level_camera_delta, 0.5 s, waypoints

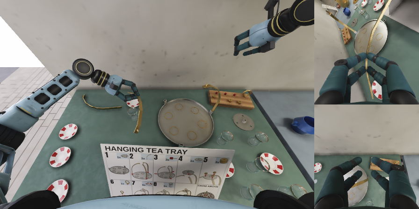R 331 226 452, 0 76 64, 100 0 0, 20, tips 19 -18 131, 19 18 131, -19 18 131, -19 -18 131. L -102 403 370, 77 64 3, -48 60 -64, 0, tips 19 7 130, 19 -7 130, -19 -7 130, -19 6 130. Base. Head 0 52. Camera 635, 0 79 61, 100 0 0

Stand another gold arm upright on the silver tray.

R500500499500500500501i500500500m500500500r500500500 L592488572472434435501t500476485i500534473m500534474r500466473 B500500500 E500502
